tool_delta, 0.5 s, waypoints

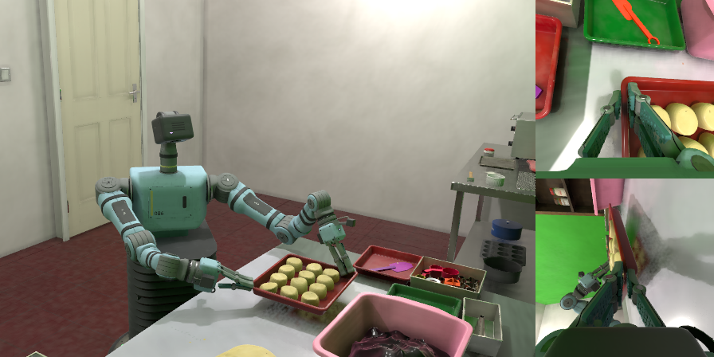R -30 708 1357, 96 25 8, -25 97 -1, 5. L 281 708 1492, 40 80 -44, -49 -22 -84, 10. Camera 781, 1 27 96, 100 -4 0

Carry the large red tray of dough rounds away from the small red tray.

R498408477500500499495 L553522422500500500490
